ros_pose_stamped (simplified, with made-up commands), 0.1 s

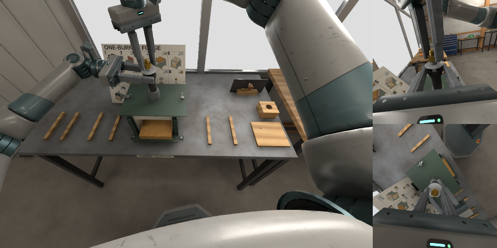R 622 31 1065, 0 1 -100, -54 84 0, 36. L 622 24 1016, -20 -97 -14, -98 21 0, 51. Base. Camera 129 -13 1348, 59 -11 -80, -19 -98 0
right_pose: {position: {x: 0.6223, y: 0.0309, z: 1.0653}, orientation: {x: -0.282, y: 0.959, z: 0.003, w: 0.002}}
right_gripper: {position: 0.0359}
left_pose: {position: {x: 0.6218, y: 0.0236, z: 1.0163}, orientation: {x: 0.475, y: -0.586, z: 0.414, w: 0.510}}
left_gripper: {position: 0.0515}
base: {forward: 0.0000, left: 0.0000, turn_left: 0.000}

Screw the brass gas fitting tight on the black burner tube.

right_pose: {position: {x: 0.6224, y: 0.0311, z: 1.0652}, orientation: {x: -0.081, y: 0.997, z: 0.002, w: 0.002}}
right_gripper: {position: 0.0000}
left_pose: {position: {x: 0.6217, y: 0.0239, z: 1.0162}, orientation: {x: 0.475, y: -0.585, z: 0.414, w: 0.510}}
left_gripper: {position: 0.0415}
base: {forward: -0.0001, left: -0.0001, turn_left: 0.000}
